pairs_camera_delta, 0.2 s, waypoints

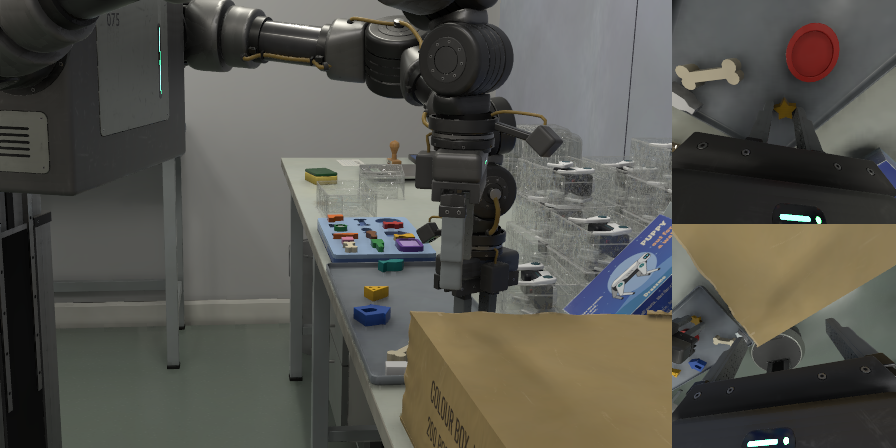R 126 39 958, -2 98 22, -22 21 -95, 110. L 187 155 1249, -2 97 22, 83 -11 54, 29. Camera 452, 2 -98 -22

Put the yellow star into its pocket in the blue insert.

R: position x=+0 y=+0 z=+0 rotation rx=+0.0 ry=+0.1 rz=+0.0 | L: position x=+0 y=-15 z=-2 rotation rx=+0.0 ry=+0.0 rz=-0.1 grip=-29
